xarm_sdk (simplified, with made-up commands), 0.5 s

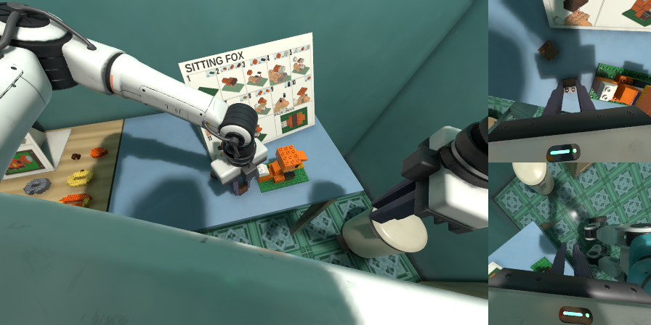R 300 -220 168, 0 0 -100, -95 31 0, 17. L 362 72 18, 0 0 -100, 74 -67 0, 30. Head 12 57. Camera 138 15 509, 53 11 -84, 21 -98 0
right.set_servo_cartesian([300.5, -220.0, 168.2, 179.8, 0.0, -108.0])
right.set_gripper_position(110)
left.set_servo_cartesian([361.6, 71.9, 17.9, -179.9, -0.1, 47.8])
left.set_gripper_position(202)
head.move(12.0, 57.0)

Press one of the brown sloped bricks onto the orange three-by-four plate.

right.set_servo_cartesian([300.5, -220.0, 168.2, 179.9, 0.0, -108.0])
left.set_servo_cartesian([370.3, 55.7, 81.4, -180.2, -0.1, 41.1])
left.set_gripper_position(0)
